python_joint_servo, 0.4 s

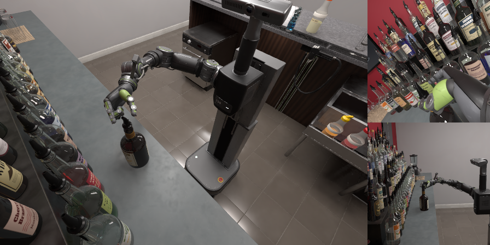R joints 106 60 96 93 112 29 -110, 604 -61 232, 19 96 -20, 98 -19 0, 32, tips 16 18 114, 17 82 113, 7 50 70, -12 46 64, -26 44 58. Torso joints 791. Camera 723 324 650, -45 -45 -77, -73 68 3
arm.servo_j([1.841, 1.049, 1.680, 1.622, 1.956, 0.508, -1.915])
arm.gripper.move(0.032)
arm.move_thumb(0.016, 0.018, 0.114)
arm.move_index(0.017, 0.082, 0.113)
arm.move_middle(0.007, 0.050, 0.070)
arm.move_ring(-0.012, 0.046, 0.064)
arm.move_little(-0.026, 0.044, 0.058)
torso.move(0.791)

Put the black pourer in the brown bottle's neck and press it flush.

arm.servo_j([1.830, 1.101, 1.735, 1.593, 2.052, 0.584, -2.023])
arm.move_thumb(0.016, 0.017, 0.114)
arm.move_index(0.017, 0.083, 0.113)
arm.move_ring(-0.012, 0.046, 0.063)
